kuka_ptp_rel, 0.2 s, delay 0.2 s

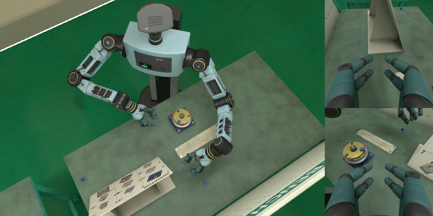R joints 54 39 -66 125 71 -58 84, 376 57 142, 9 73 -68, 99 -12 0, 26, tips 19 -21 131, 19 21 131, -19 21 131, -19 -21 131. L joints 24 39 2 93 75 -84 46, 564 300 135, 45 -58 -68, -78 -62 1, 25, tips 18 21 131, 19 -21 131, -19 -21 131, -19 21 131. Torso joints 683. Base. Camera 831 250 1463, -38 -11 -92, -24 97 -2

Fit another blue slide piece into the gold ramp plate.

R: PTP_REL {A1 -2.06, A2 6.23, A3 2.91, A4 -0.41, A5 2.40, A6 2.85, A7 -1.65}
R: GRIP(25.8)
L: PTP_REL {A1 4.90, A2 -0.14, A3 -1.47, A4 -11.30, A5 -0.67, A6 0.92, A7 -7.01}
L: GRIP(25.8)
